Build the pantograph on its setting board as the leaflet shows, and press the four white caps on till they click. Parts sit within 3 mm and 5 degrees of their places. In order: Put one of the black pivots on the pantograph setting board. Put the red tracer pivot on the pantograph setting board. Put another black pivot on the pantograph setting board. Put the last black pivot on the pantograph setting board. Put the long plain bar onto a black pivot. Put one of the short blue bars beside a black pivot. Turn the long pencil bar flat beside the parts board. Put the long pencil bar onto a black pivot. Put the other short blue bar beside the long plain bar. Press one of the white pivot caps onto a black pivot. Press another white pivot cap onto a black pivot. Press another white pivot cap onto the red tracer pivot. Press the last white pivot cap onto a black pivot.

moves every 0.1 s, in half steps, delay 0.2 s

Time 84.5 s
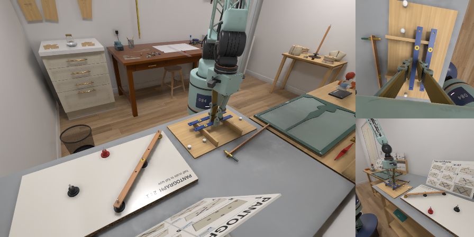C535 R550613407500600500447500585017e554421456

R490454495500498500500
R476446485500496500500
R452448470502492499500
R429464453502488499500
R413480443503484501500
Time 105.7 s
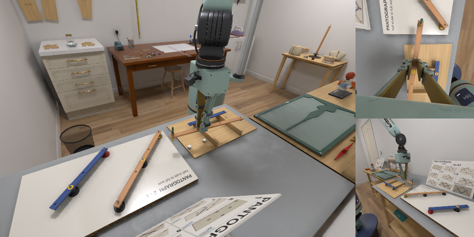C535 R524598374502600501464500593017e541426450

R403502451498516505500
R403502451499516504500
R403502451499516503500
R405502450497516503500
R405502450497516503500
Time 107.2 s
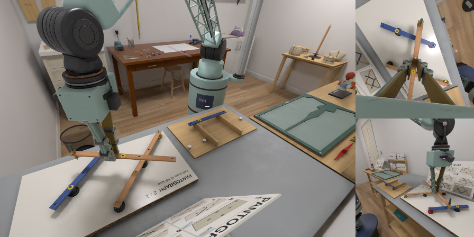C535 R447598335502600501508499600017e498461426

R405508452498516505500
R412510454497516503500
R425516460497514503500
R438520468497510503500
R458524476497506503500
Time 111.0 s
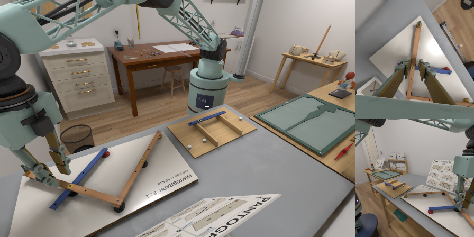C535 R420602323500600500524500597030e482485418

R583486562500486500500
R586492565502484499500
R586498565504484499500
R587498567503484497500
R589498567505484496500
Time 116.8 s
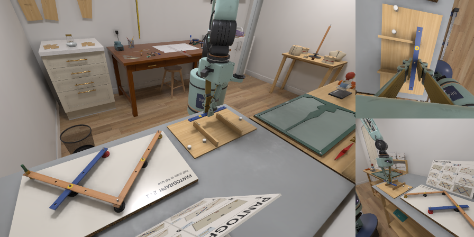C535 R542602415500600500442500582017e550413470

R453490461501462502500
R452500459499462503500
R453500461499462503500
R451500462499462503500
R453502461499462503500
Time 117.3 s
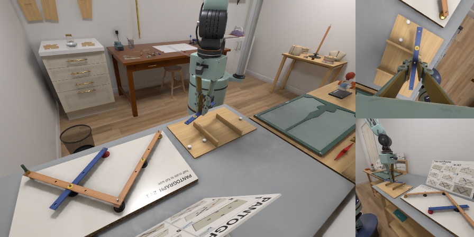C535 R530598405501600501419500558017e544415467

R453502461499462503500
R453500461499462503500
R452500459497462503500
R452500459497462503500
R453500461499464503500
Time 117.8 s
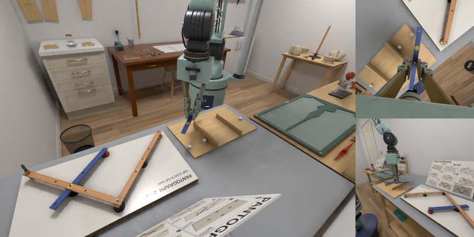C535 R517598395501600501403501525017e537420461

R453500461498464501500
R453500461498462501500
R453500461499462503500
R453502461499462503500
R453500461497462503500
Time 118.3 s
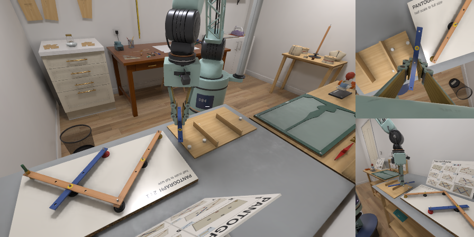C535 R504598384501600501401501490017e530425455

R453502461496464501500
R455500461498464501500
R453500461499462503500
R451500462499462503500
R453500461497462503500
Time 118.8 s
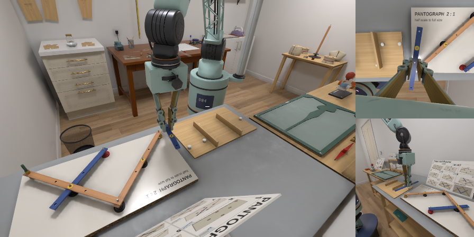C535 R492598374501600501410501455017e523430449

R455502461498462501500
R453500461498462501500
R451500462498462501500
R453502461496464501500
R455502461497464503500
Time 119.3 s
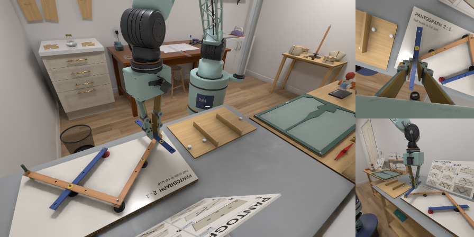C535 R479598363501600501432502426017e516437442

R453502461499462503500
R455504463499464503500
R461512467498470501500
R467516473496474501500
R476520481497480503500
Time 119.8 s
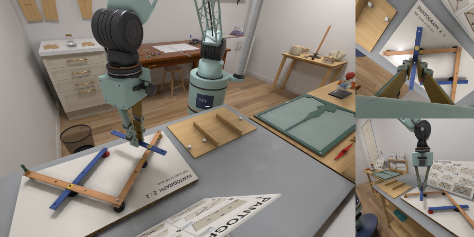C535 R466599353501600501461502408017e509446436

R485522486497488503500
R493520492499494503500
R497514497
R500506500
hold
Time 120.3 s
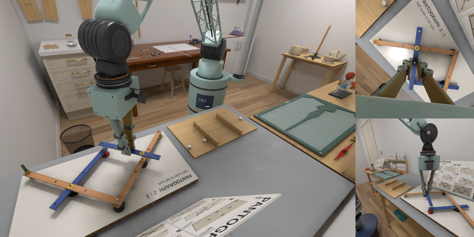C535 R461604349500600501474501403017e506450433

hold
hold
hold
R500506500
R498512501
R498518501
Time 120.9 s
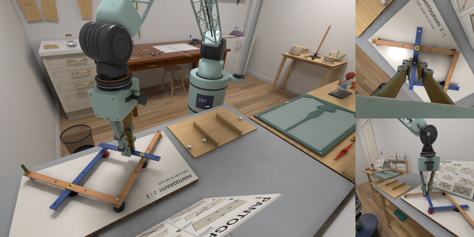C535 R461605349500600500474500403017e506450433

R500518500
R500520500
R500518500
R500514500
R501508502
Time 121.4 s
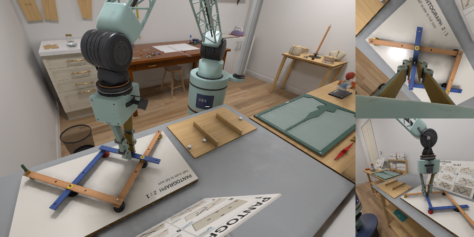C535 R461610349500600500474500403017e505452431

hold
R500502500
hold
hold
R500502500500500500513
hold
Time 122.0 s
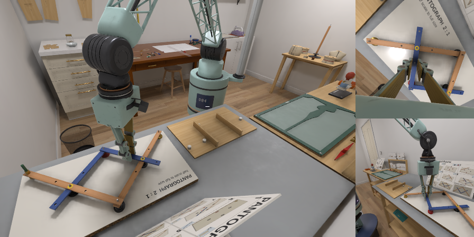C535 R461611349500600500474500403017e505453431

hold
hold
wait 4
R500490500
R500478500
R503464501
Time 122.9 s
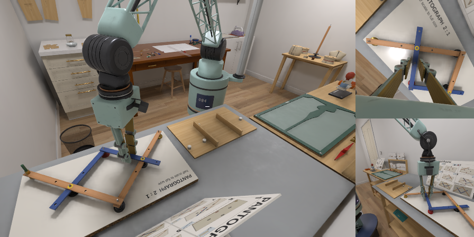C535 R461611349500600500474500403030e505452431

R510460503
R532460512
R556468521
R578480530
R590488534
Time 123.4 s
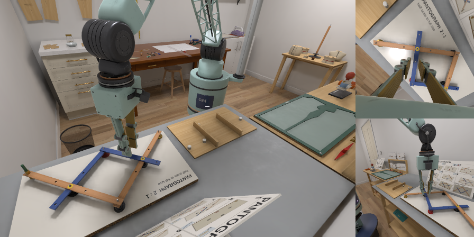C535 R466602351500600500474500403030e511445436

R598494538
R598496538
R598498538
R596502539
R593506538
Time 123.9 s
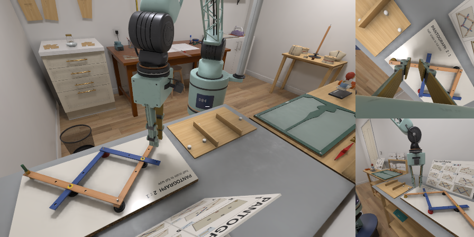C535 R490599360498600499474499403030e525434443

R588512533
R576520529
R557526523
R537526515
R522526509
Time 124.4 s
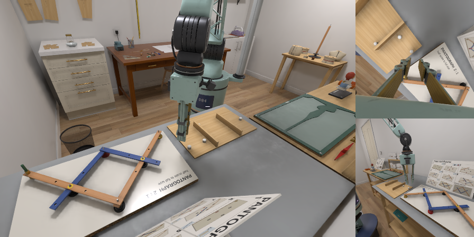C535 R513602369498600499474499403030e537430445

R510520503
R503512501
R500506500
hold
R500500500
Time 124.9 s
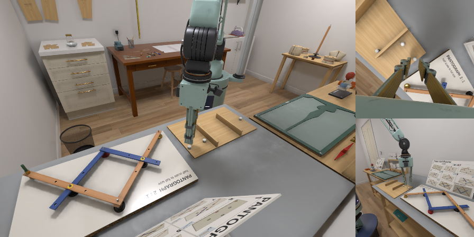C535 R517607371499600500474500403030e537431443

hold
hold
hold
R500510500
R502520499
R502532499
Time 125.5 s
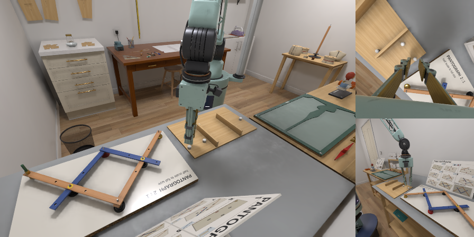C535 R517608371500600500474500403030e537432442

R502536499
R502534499
R502526499
R500516500
R500510500
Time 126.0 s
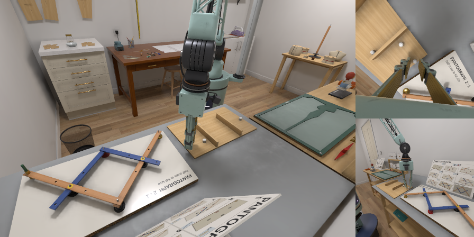C535 R518616371500600501474501403030e535436437

hold
hold
hold
R500500500500500500470
hold
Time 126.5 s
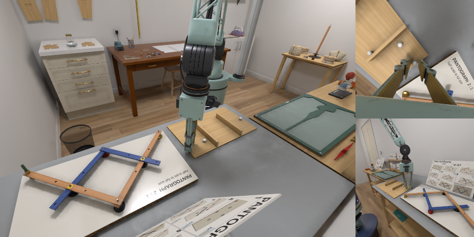C535 R518618371500600500474500403030e535437436

hold
hold
hold
hold
hold
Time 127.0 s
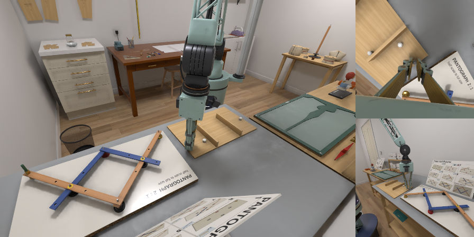C535 R518618371500600500474500403014e535437436

hold
R500490500
R498476501
R496454499
R490438495
R473428484
R452430470
R431448458
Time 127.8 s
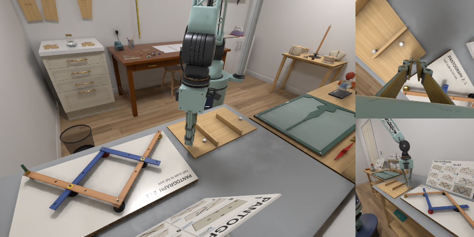C535 R516607370500600500474499403014e536431444

R417466450
R410486448
R407496445
R405502446
R407502445
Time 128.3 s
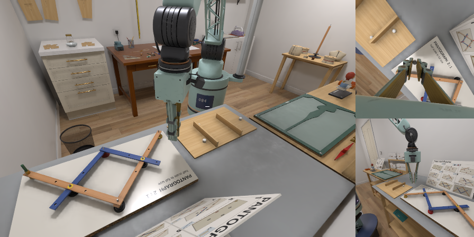C535 R496596358501600501474502403014e525436441

R405502446
R407504445
R406504448
R407504445
R407502445
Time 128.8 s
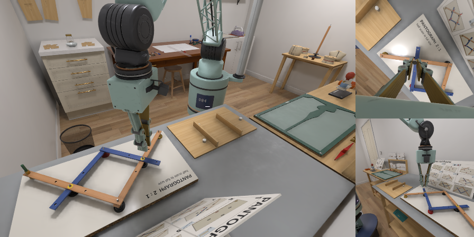C535 R472596344501600502474502403014e511448432

R407504445
R405504446
R407506445
R410508448
R415512451
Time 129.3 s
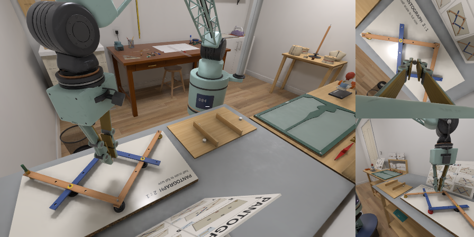C535 R447596330501600502474502403014e497466422

R426518456
R439522464
R457524475
R473524484
R487520492
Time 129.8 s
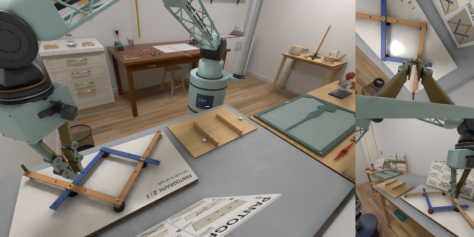C535 R428599319501600502474502403014e486486415

R495514498
hold
hold
R500500500
hold
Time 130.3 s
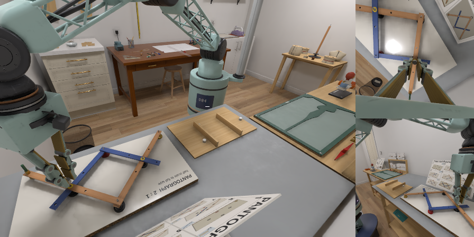C535 R425602318500600500474500403014e486487414

hold
R500508500
R498516501
R498520501
R500518500
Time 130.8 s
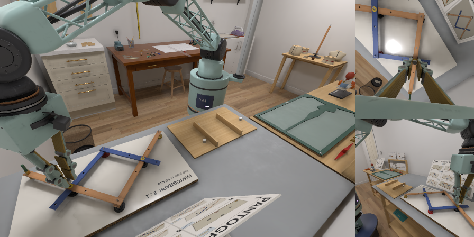C535 R425604318500600501474501403014e485488414

R499514498
R499512498
hold
hold
hold
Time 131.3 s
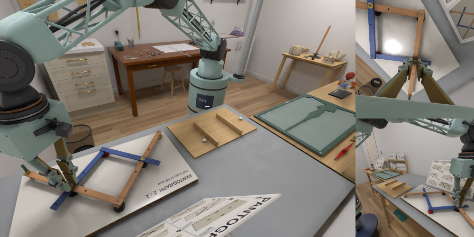C535 R425607317500600500474500403014e485489413

R500506500
R500510500
R501512502
R501514502
R500514500
hold
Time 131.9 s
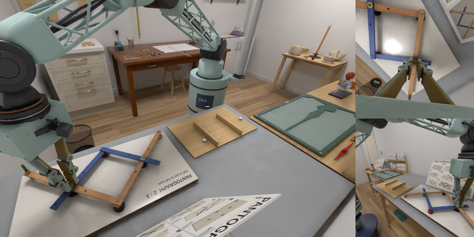C535 R425607318500600500474500403014e485489414

hold
R500510500
R500506500
R500502500
R500502500500500500515
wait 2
R500500500
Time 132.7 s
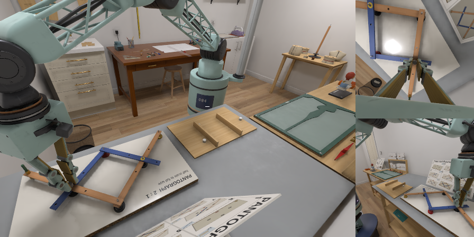C535 R425607318500600501474500403016e485490413

hold
hold
hold
R500488500
R503476501
R511462507500498500500
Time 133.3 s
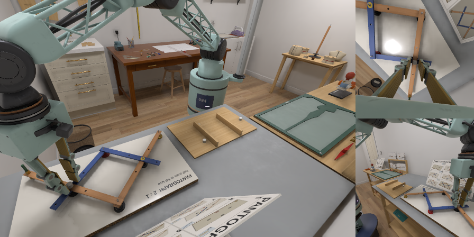C535 R425607318500600501474500403030e485489414

R524460513500494500500
R550464527500490500500
R573476540500484500500
R590484552500482500500
R593490555502480499500
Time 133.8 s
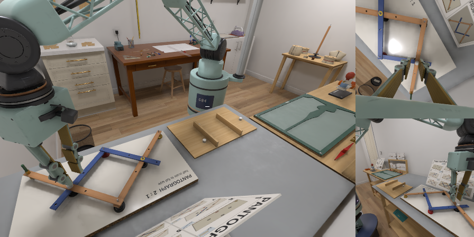C535 R433599322500600500480500402030e492474419

R594496557503480497500
R595498556503480497500
R595498556503480497500
R597498555503480497500
R595500554503480497500
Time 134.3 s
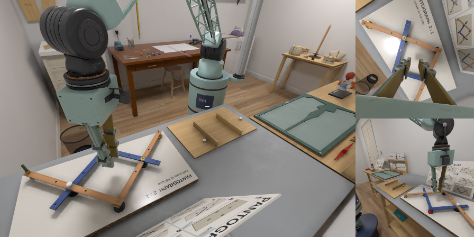C535 R458597336499600498498498400030e507452430

R595498556503480497500
R595498554505480496500
R595500554505480496500
R595500554503480497500
R595498556503480497500
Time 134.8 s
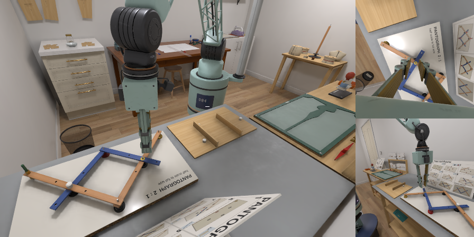C535 R484597351499600499517499401030e522438439

R595498556503480497500
R595500554505480496500
R595500554505480496500
R595502554503480497500
R592506553503480497500
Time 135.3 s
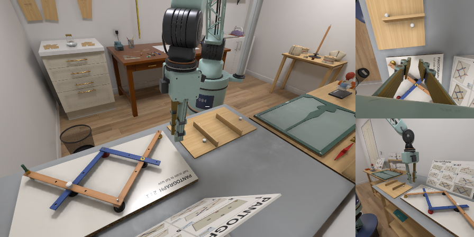C535 R509597366499600499535499406030e536428448

R589512550503480497500
R574526542503484497500
R556534534503488497500
R534536518
R518534509503496497500
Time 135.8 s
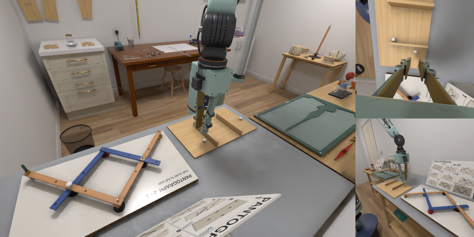C535 R532601379498600499550500414030e547424452

R507524502
R504516501
R500506500
hold
hold
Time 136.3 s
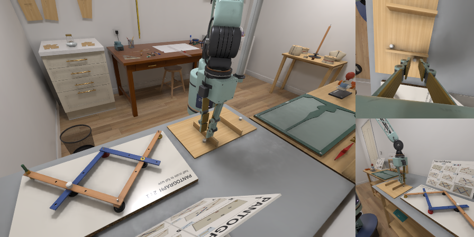C535 R536608381499600500553501415030e547426448

hold
hold
R499510498
R499520498
R497530499
R496536501
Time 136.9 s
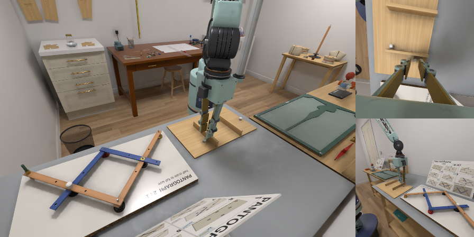C535 R536609381500600500553500415030e547427446

R497536499
R499528498
R501514502
R501510502
hold
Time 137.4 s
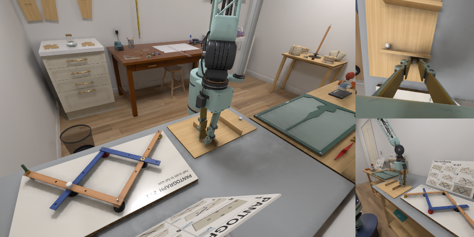C535 R535617381500600501553501415030e545432440

hold
hold
R500500500499500498470
hold
hold
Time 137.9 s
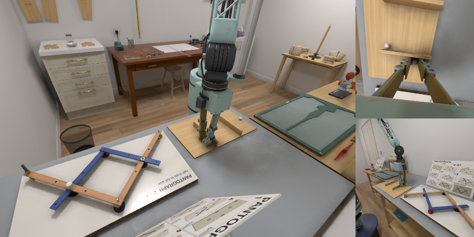C535 R535618381500600500553500415030e545432440

hold
hold
hold
hold
hold
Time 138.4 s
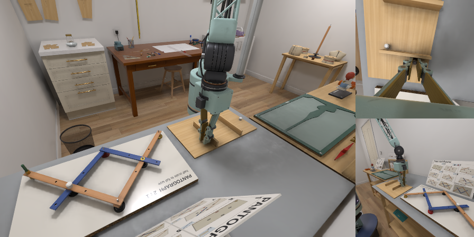C535 R535618381500600500553500415014e545432440

R500490500
R500476500
R500454500
R497440497
R487430486
R472434469
R453448451
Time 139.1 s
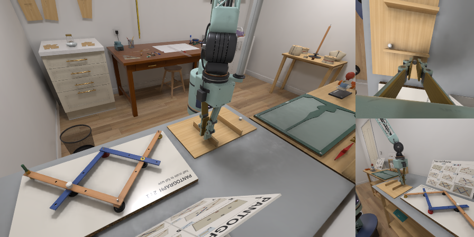C535 R535607381500600499553499415014e546425449

R437464435
R430482425
R425492424
R425500422
R425502422
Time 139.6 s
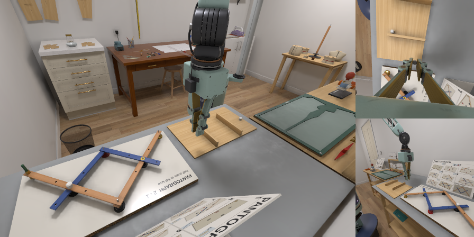C535 R520596365502600501553500415014e538430445

R427504424
R427502424
R427502424
R425504422
R425504422
